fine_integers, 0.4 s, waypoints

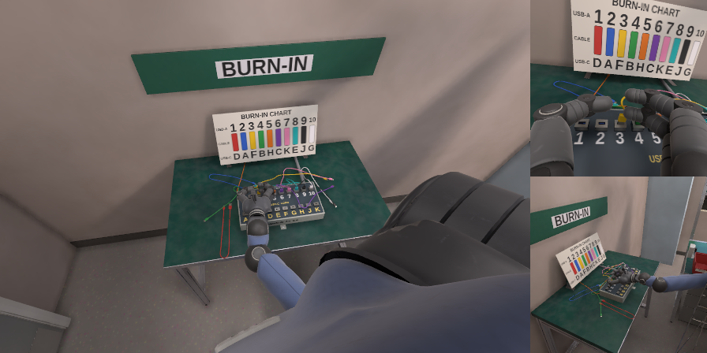R 662 -380 116, 81 -50 -31, -50 -86 7, 16, tips 0 -21 158, 15 18 160, -15 19 160. Base. Head -35 50. Camera 115 -49 954, 53 -37 -77, -57 -82 0
66234,-37951,11644,22245,-5374,15790,1650,0,-2052,15802,1517,1842,15966,-1517,1854,15981,0,0,0,-6096,8740

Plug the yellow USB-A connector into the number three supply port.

66304,-37982,10916,22245,-5376,15788,1695,0,-2046,15836,1517,1834,15974,-1517,1936,15958,1,-1,2,-6075,8730
